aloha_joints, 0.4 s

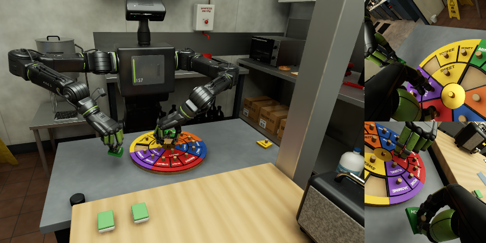R joints 109 64 -117 109 99 -38 -7, 481 -220 76, 3 4 -100, 67 74 5, 2, tips 15 38 124, 24 57 125, 6 54 124, -10 42 56, -22 42 51. L joints 88 18 -92 70 126 -69 -69, 486 -19 67, -2 -5 -100, 39 92 -5, 28, tips 15 -26 124, 24 -68 126, 6 -68 125, -10 -41 66, -22 -40 58. Torso joints 388. Base. Camera 1225 -246 522, -84 32 -43, 34 94 3
[1.535, 0.321, -1.604, 1.228, 2.199, -1.211, -1.208, 0.29, 0.015, -0.026, 0.124, 0.024, -0.068, 0.126, 0.006, -0.068, 0.125, -0.010, -0.041, 0.066, -0.022, -0.040, 0.058, 1.899, 1.109, -2.045, 1.908, 1.735, -0.664, -0.126, 0.02, 0.015, 0.038, 0.124, 0.024, 0.057, 0.125, 0.006, 0.054, 0.124, -0.010, 0.042, 0.056, -0.022, 0.042, 0.051, 0.388, 0.000, 0.000, 0.000]

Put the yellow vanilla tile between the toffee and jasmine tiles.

[1.560, 0.687, -1.653, 1.509, 2.116, -1.002, -0.936, 0.29, 0.015, -0.025, 0.124, 0.024, -0.068, 0.126, 0.006, -0.069, 0.125, -0.010, -0.040, 0.066, -0.021, -0.039, 0.060, 1.760, 0.972, -1.891, 1.819, 2.066, -0.793, -0.683, 0.00, 0.016, 0.048, 0.121, 0.022, 0.049, 0.123, 0.006, 0.051, 0.124, -0.011, 0.042, 0.056, -0.021, 0.041, 0.052, 0.390, 0.000, 0.000, 0.000]
